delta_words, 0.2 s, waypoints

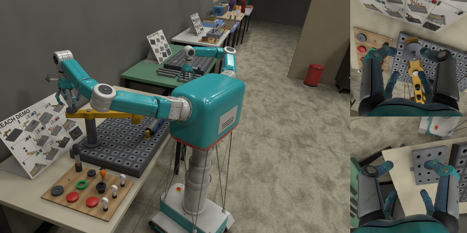R 131 688 1716, -1 100 0, -95 -1 -31, 80, tips 0 -47 123, 47 0 123, 0 47 123, -47 0 123. L -479 595 1112, 0 100 -1, -69 0 72, 64, tips 0 38 123, 39 0 123, 0 -38 123, -39 0 124. Base. Camera 868, 4 50 86, 100 -7 0

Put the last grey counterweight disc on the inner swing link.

R right 0 close 1i501500500m500500500r500500500 L right 2 up 7 near 39 cw 2 open 1t500500500i500500500m500499500r499500500 B500500500
